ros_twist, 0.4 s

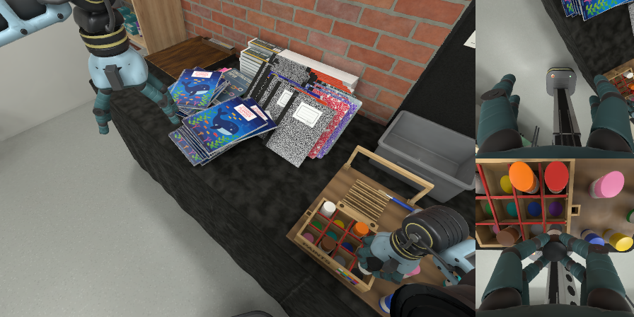R 202 -379 121, 1 -1 -100, -81 -59 0, 12, tips 19 -14 130, 19 14 131, -19 14 130, -19 -14 130. L 502 97 427, 0 0 -100, 0 -100 0, 112, tips 19 66 131, 19 -66 131, -19 -66 131, -19 66 131. Base. Camera 126 -17 719, 62 -14 -78, -21 -98 0

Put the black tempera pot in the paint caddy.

right_twist: {linear: {x: 0.000, y: 0.000, z: -0.002}, angular: {x: 0.00, y: 0.00, z: 0.00}}
right_gripper: {position: 0.000}
right_thumb: {thumb_x: 0.000, thumb_y: 0.000, thumb_z: 0.000}
right_index: {index_x: 0.000, index_y: 0.000, index_z: 0.000}
right_middle: {middle_x: 0.000, middle_y: 0.000, middle_z: 0.000}
right_ring: {ring_x: 0.000, ring_y: 0.000, ring_z: 0.000}
left_twist: {linear: {x: 0.001, y: 0.000, z: 0.000}, angular: {x: 0.00, y: 0.00, z: 0.00}}
left_gripper: {position: 0.112}
left_thumb: {thumb_x: 0.000, thumb_y: 0.000, thumb_z: 0.000}
left_index: {index_x: 0.000, index_y: 0.000, index_z: 0.000}
left_middle: {middle_x: 0.000, middle_y: 0.000, middle_z: 0.000}
left_ring: {ring_x: 0.000, ring_y: 0.000, ring_z: 0.000}
cmd_vel: {linear: {x: 0.000, y: 0.000}, angular: {z: 0.000}}
